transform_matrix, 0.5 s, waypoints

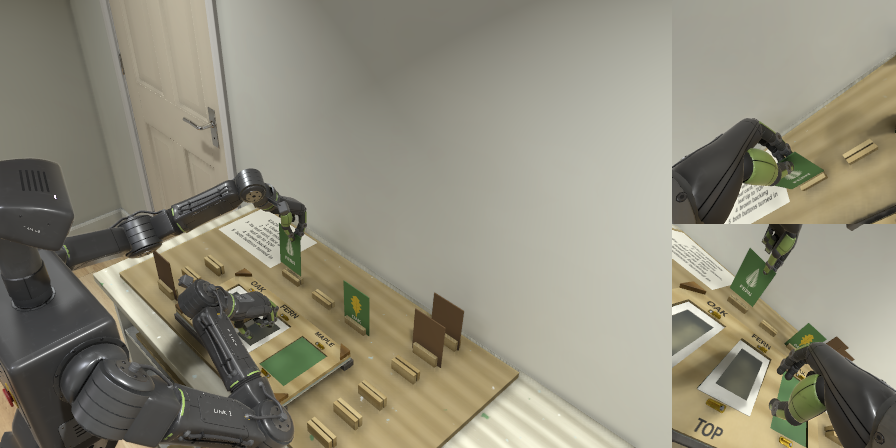R 441 -9 963, 17 -4 -98, 98 -1 17, 36, tips 15 21 125, 24 73 126, 6 72 125, -10 40 66, -21 39 59. L 683 154 1021, 1 0 -100, -100 0 -1, 0, tips 15 -42 124, 23 -55 126, 7 -55 125, -10 -41 57, -22 -41 52. Base. Camera -119 -916 1977, 55 61 -57, 74 -67 -2
right matrix: 0.014 0.985 0.173 0.441 0.999 -0.006 -0.042 -0.009 -0.040 0.174 -0.984 0.963; gripper: 0.036; thumb: 0.015 0.021 0.125; index: 0.024 0.073 0.126; middle: 0.006 0.072 0.125; ring: -0.010 0.040 0.066; little: -0.021 0.039 0.059
left matrix: -0.002 -1.000 0.014 0.683 -1.000 0.002 -0.003 0.154 0.003 -0.014 -1.000 1.021; gripper: 0.000; thumb: 0.015 -0.042 0.124; index: 0.023 -0.055 0.126; middle: 0.007 -0.055 0.125; ring: -0.010 -0.041 0.057; little: -0.022 -0.041 0.052
base: 0.000 0.000 0.000

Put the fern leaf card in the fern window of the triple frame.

right matrix: 0.016 0.980 0.201 0.529 0.999 -0.007 -0.046 -0.095 -0.044 0.201 -0.979 0.995; index: 0.024 0.073 0.125; ring: -0.010 0.040 0.065
left matrix: -0.002 -0.987 0.163 0.621 -1.000 0.003 0.006 0.141 -0.007 -0.163 -0.987 1.052; thumb: 0.016 -0.050 0.122; index: 0.023 -0.052 0.124; middle: 0.006 -0.052 0.124; ring: -0.010 -0.042 0.057; little: -0.021 -0.040 0.054
